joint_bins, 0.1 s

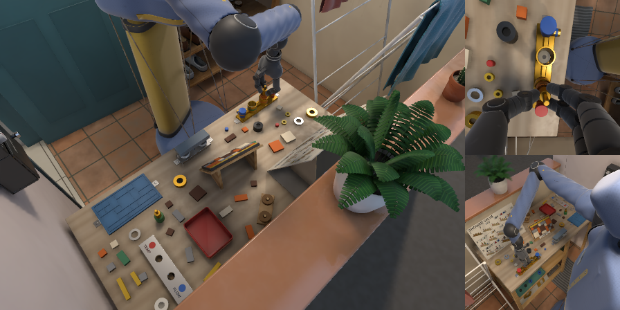R joints 88 40 -115 126 -69 -12 20, 521 -172 95, -7 2 -100, -89 45 7, 9, tips 0 -16 176, 15 16 178, -15 16 177. Torso joints 811. Base. Camera 721 -1112 1009, -19 51 -84, 93 36 1

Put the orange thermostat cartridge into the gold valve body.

127 128 128 127 128 127 127 0 128 128 128 128 128 128 128 128 128 128 128 128 128
